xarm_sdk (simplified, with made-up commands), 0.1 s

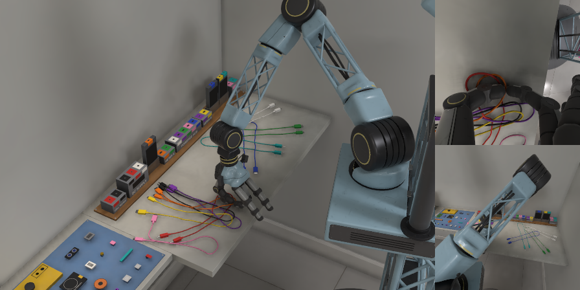R 504 -72 826, -12 8 -99, -93 35 15, 0, tips 0 -16 156, 30 125 157, 0 8 161, -30 125 157. Base. Camera 116 1435 2290, 22 -76 -61, -96 -27 -2
arm.set_servo_cartesian([504.5, -72.0, 826.1, 171.6, 1.8, -111.0])
arm.set_gripper_position(3)
arm.move_thumb(0.0, -16.2, 156.4)
arm.move_index(30.3, 124.7, 156.7)
arm.move_middle(0.0, 7.6, 160.8)
arm.move_ring(-30.3, 124.8, 156.8)
base.move(0.0, 0.0, 0.0)

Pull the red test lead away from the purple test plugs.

arm.set_servo_cartesian([504.0, -71.7, 824.3, 171.4, 1.8, -111.1])
arm.set_gripper_position(0)
arm.move_thumb(0.0, -15.2, 157.5)
arm.move_index(30.3, 123.9, 156.7)
arm.move_middle(0.0, 3.3, 159.7)
arm.move_ring(-30.3, 125.0, 156.7)
base.move(0.1, 0.0, 0.0)
